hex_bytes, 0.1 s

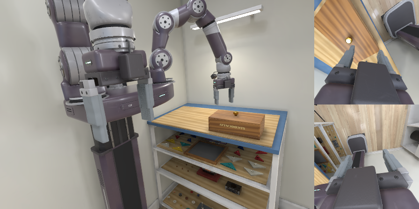R -64 90 261, 0 100 0, -66 0 -75, 94. L 343 215 813, 0 100 0, -100 0 -7, 70. Base. Camera 405, -3 23 97, 99 11 0

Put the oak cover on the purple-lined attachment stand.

80080080080080080000080C8527F6800800800422800800800
